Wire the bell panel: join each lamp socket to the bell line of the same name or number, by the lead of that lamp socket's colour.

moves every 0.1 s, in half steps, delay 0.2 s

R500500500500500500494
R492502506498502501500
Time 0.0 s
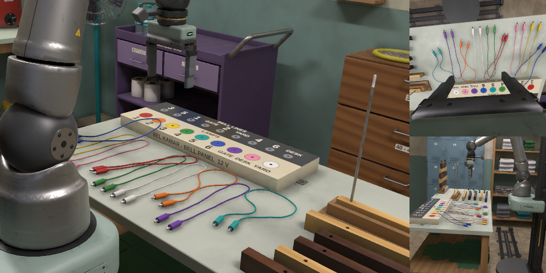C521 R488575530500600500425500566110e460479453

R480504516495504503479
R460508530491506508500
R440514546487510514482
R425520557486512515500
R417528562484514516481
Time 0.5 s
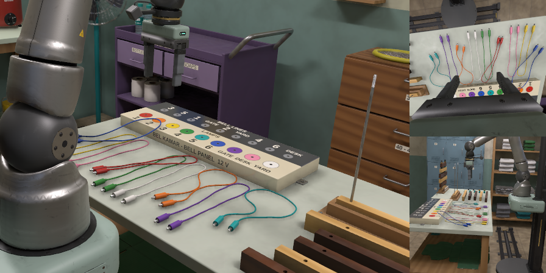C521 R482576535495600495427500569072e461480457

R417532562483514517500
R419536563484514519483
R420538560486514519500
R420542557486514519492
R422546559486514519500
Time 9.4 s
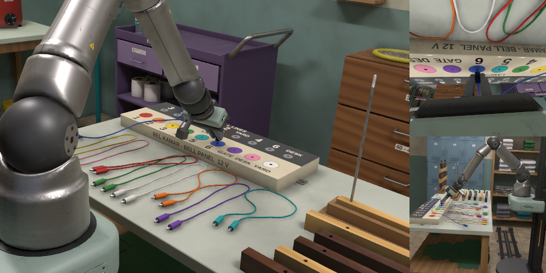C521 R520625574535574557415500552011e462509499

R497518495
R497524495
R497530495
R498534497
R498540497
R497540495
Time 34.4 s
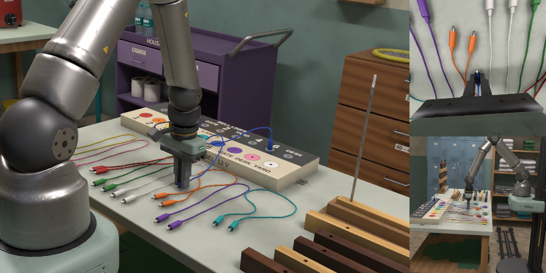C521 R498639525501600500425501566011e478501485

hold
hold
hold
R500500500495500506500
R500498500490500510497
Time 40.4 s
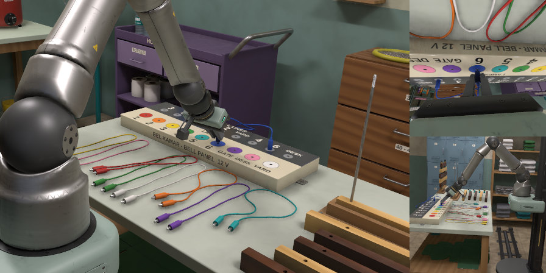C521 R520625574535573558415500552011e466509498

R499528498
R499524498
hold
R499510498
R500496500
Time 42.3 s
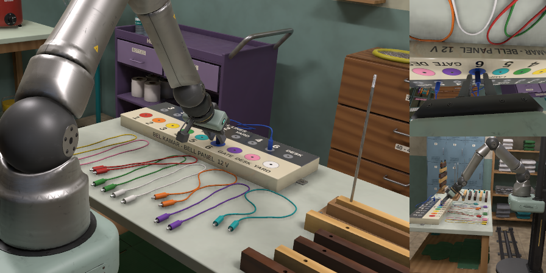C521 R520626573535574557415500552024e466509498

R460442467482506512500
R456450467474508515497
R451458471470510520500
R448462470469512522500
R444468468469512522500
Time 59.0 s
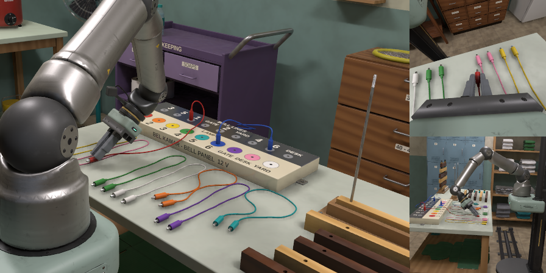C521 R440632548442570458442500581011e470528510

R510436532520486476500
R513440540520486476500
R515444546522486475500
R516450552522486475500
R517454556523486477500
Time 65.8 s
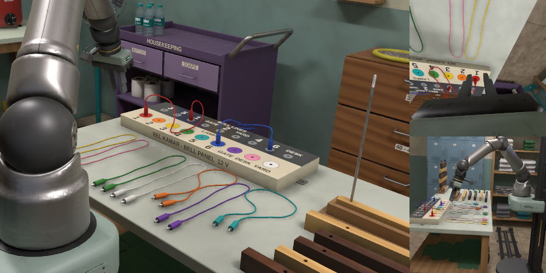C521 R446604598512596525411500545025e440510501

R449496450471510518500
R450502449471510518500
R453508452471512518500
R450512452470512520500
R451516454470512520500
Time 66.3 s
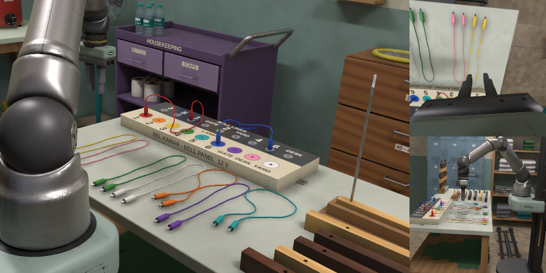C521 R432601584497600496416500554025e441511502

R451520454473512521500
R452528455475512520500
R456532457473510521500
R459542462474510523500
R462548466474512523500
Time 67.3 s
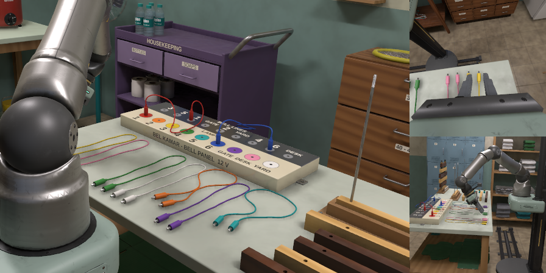C521 R409620562454577455430500571025e447527513

R496526498495502506500
R499512498
R500504500
hold
hold
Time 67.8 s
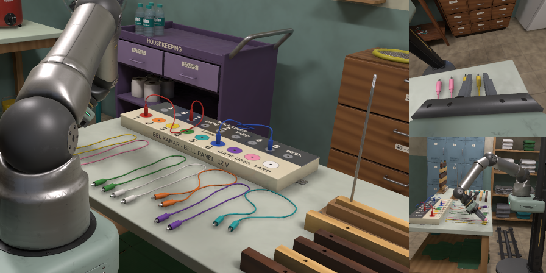C521 R407630560445567450433500574025e451538517

R501510502500502500500
R501522502
R501532502
R500532500
R500522500
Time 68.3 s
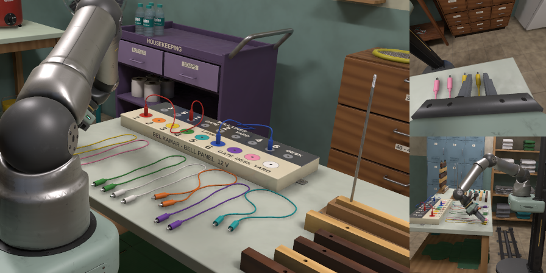C521 R407633561445567450433500574025e451540518

R502512499
hold
hold
R500500500500502500475
hold
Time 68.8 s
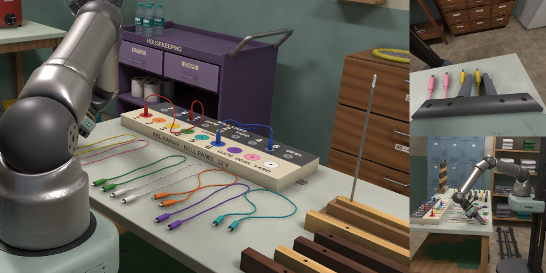C521 R407637561445567450433500575025e451543519

R500500500500500500500
hold
hold
hold
R501484502502498499500
R503466505504498495500
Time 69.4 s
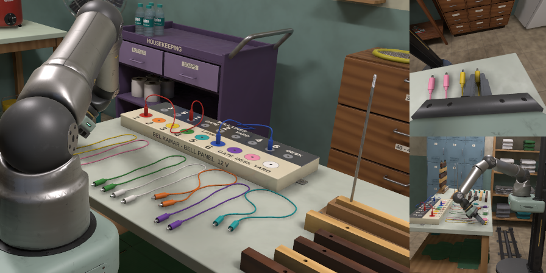C521 R407637561444567451434500575011e451543519

R512444514511496488500
R521426524517492483500
R532420536521490478500
R541426545525488476500
R547434555525488476500
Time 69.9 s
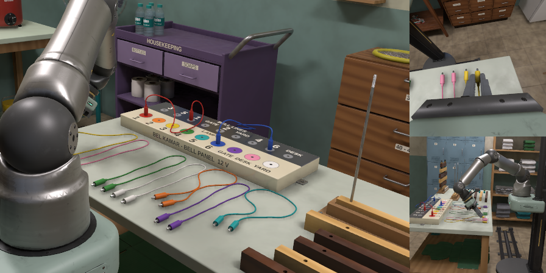C521 R411624565454577456430499572011e449533515

R554442560526488475500
R556452564527488476500
R557458565527488476500
R562464569529490478500
R563470571529488478500
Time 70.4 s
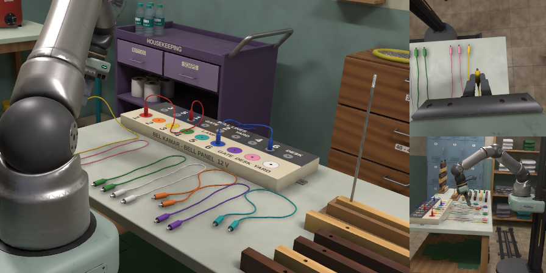C521 R425607580478594474423500563011e445523511

R563474571529488478500
R562480572530488480500
R564486572531488481500
R565490574532488480500
R565496574532490480500
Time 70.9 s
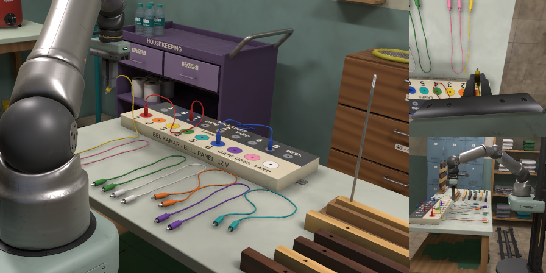C521 R443600600499600499416500554011e444525511

R564502572532490483500
R567508573532488483500
R567516573532488483500
R563528571533488485500
R559536568534488486500
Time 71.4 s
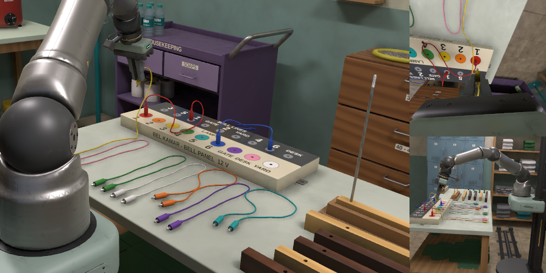C521 R461600620515594529411500545011e447529513

R552550559534488486500
R544562550533488487500
R531564534526492492500
R521560520518494495500
R508542509512496496500
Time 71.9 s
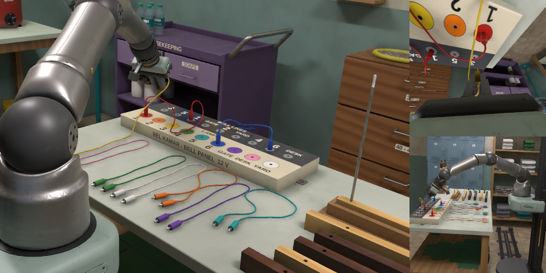C521 R476613636522579558406500535011e451537517

R504526502
R501510502
hold
R500502500
hold
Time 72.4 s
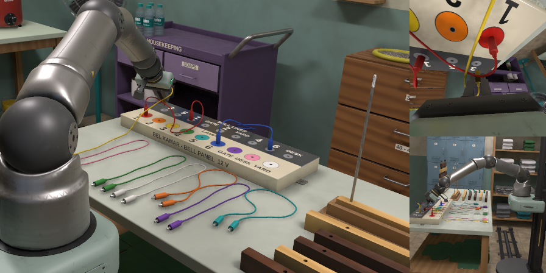C521 R478621638522574564406500533011e452542518

hold
R502510499
R501520497
R501524497
R499520498
R499518498
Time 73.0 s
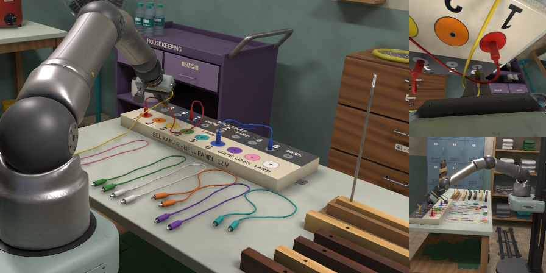C521 R478624638522574563406500533011e452543519

R499524498
R499528498
R499532498
R499532498
R499526498
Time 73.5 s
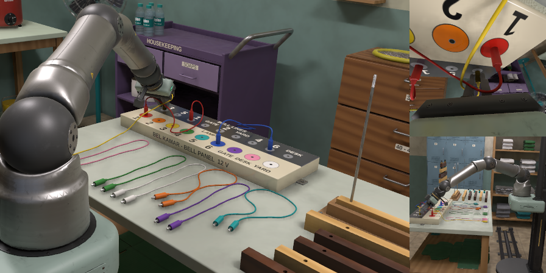C521 R478626638522573565406500533011e451545519

R499512498
R500498500
R500494500
hold
hold
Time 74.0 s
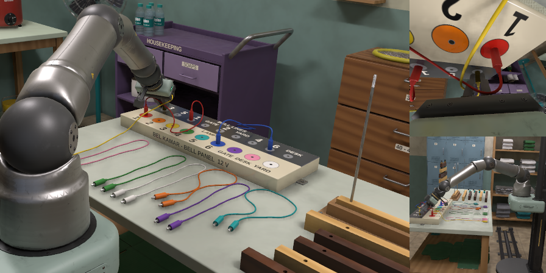C521 R478626638522574564406500533011e451545519

R499498498
R500502500500500500514
hold
hold
R499502498
hold
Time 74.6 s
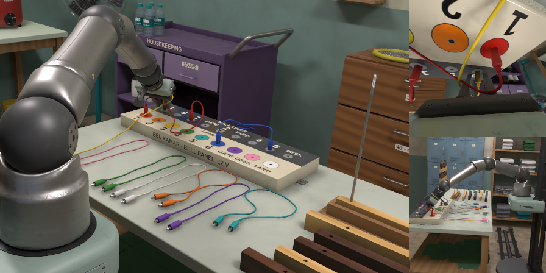C521 R478626638522574563406500533025e452546519

hold
hold
R497488492
R492472481
R481450465494502502500
R473440450486506505497
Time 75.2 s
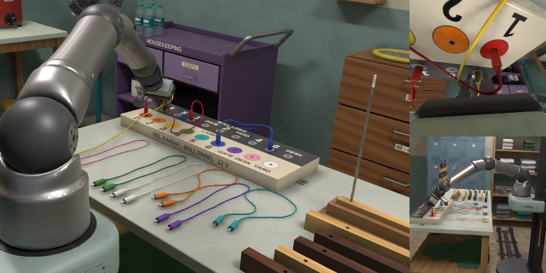C521 R478626637522574563406500533025e451544519

R468438439478508508500
R462448434471510510500
R455456431466512514500
R451462429465512517500
R452470426465512517500
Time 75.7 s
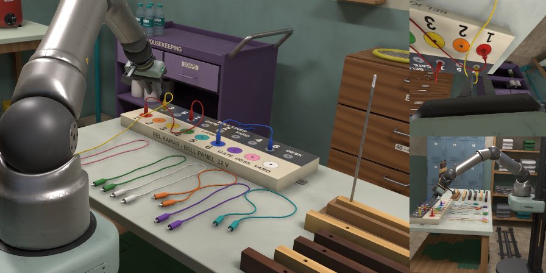C521 R470611624521584550408500538022e447525512

R449476426465512517497
R446482425465512517500
R445486424466512518500
R445490424466512518500
R445496424468512520500
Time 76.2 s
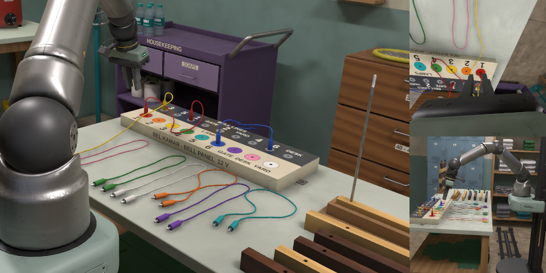C521 R456603604511597520412500548019e445517506

R445502424467512523500
R446504425467512523500
R443510425469512522500
R443516425469512522500
R445524427470512523500
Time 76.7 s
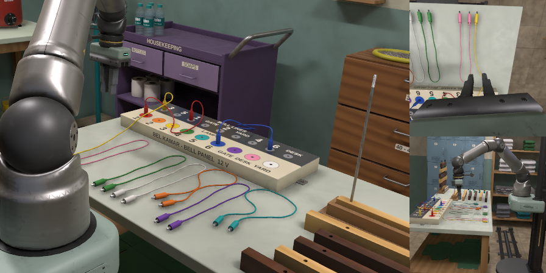C521 R441602583492599490418499558019e446513504

R447530430470512523500
R449536433471512525500
R451544436471512525500
R458556442472512526500
R463564450474512525500
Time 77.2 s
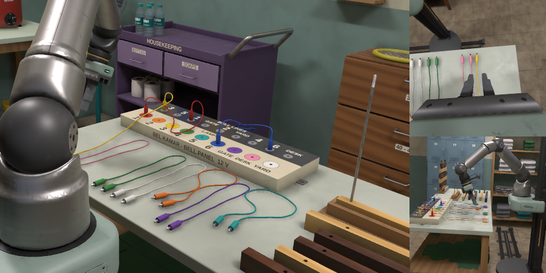C521 R426608563469589466425500566019e448513504

R472570463477510523500
R480568475482508520500
R491552487489506512500
R497530495495504506500
R499514498
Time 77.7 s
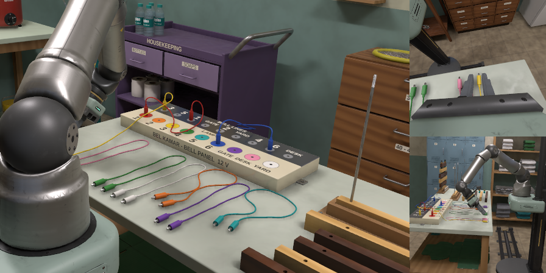C521 R416626551447570452432500574019e455526512

hold
hold
hold
R498510501
R498522501
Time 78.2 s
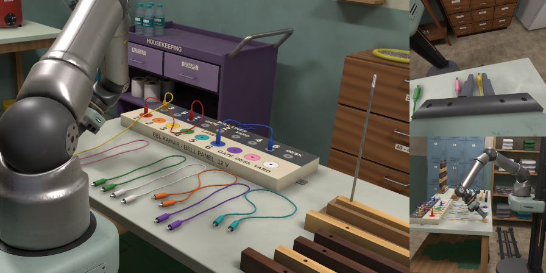C521 R416630551444567451434500575019e456530513

R498530501
R498532501
R498524501
R502514499
hold
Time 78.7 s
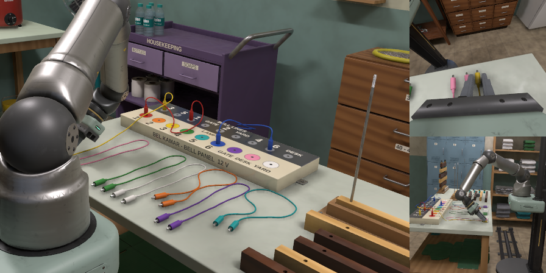C521 R415636551444567451434500575019e456534515

hold
R501500502500500500481
hold
R500500500
hold
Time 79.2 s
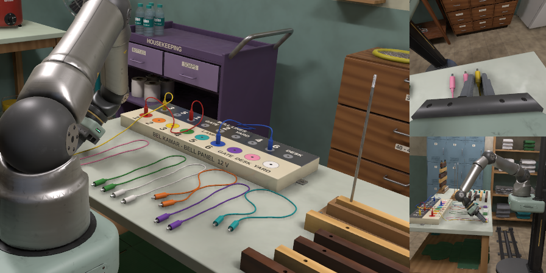C521 R416637551444567451434500575012e456535516

hold
hold
R501486502502498499500
R503468505504498495500
R510446508511496488500
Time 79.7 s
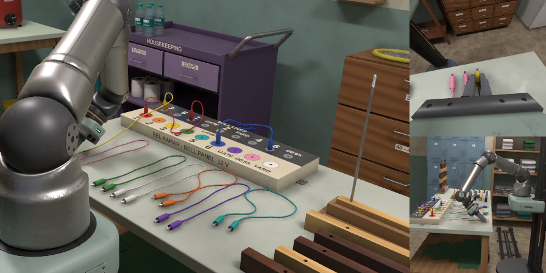C521 R416637551445567451433500575011e456535516

R519432514517494483500
R529426521521492478500
R538428527522490475500
R545434534525490476500
R552442540526490475500
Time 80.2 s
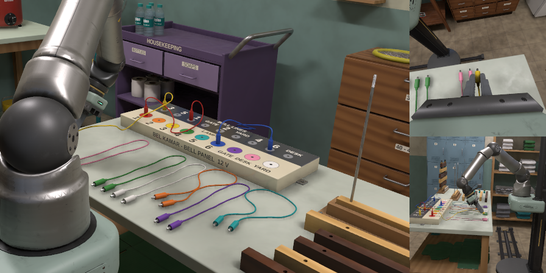C521 R421621555458581459429500571011e452520508

R556448542526490475500
R559454544527490476500
R563462546529490478500
R565468548529490478500
R566472549529490478500
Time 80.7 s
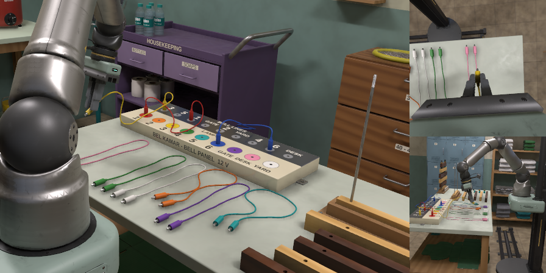C521 R436606566482596479423500564011e448507499

R568478550529490478500
R568484550529490478500
R570488549530490480500
R570494552530490480500
R572500552531490481500
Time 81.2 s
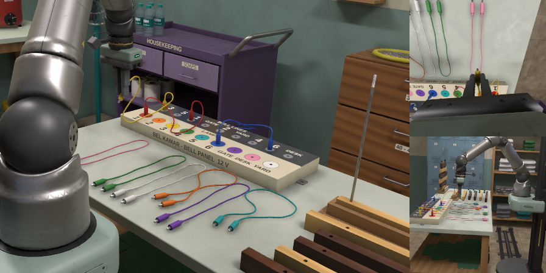C521 R455600580503600505417500556011e448503495

R568508553531490481500
R568514550531490481500
R563526546532490483500
R562538545532490483500
R553552539533490485500
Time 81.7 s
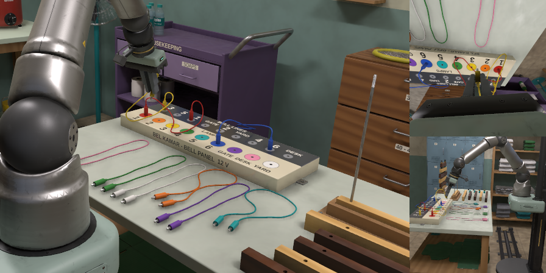C521 R474601594519592534412500548011e450503495

R543560534531492486500
R529562521525494487500
R516558513519494492500
R506540505511496495500
R504522502
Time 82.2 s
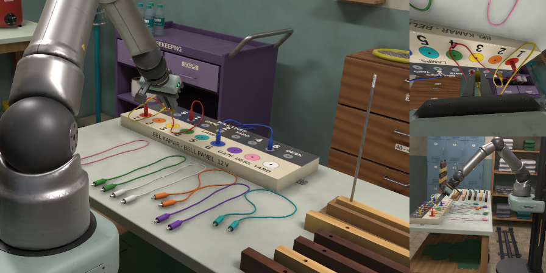C521 R486616603526577559409500541011e448511502

R500510500
R500506500
hold
hold
hold
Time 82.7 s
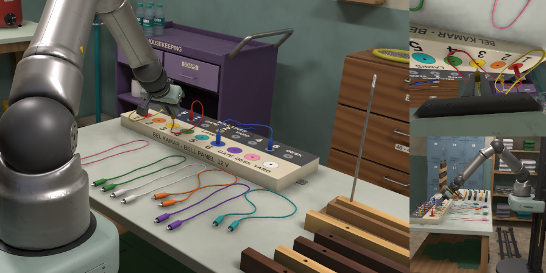C521 R487621603527574561408500540011e446515506

R494506499
R487510499
R492512498
R504512499
R516508499
R523502499
